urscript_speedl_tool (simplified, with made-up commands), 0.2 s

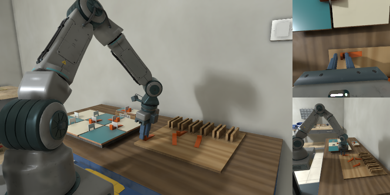R -15 346 824, -17 98 12, 58 0 81, 24. Base. Camera 1202, 0 21 98, 100 2 0

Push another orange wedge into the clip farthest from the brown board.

speedl(in_tool([0.000, 0.000, 0.000, 0.00, 0.00, 0.00]), a=5)
rq_move(242)
set_base([0.000, 0.000, 0.00])
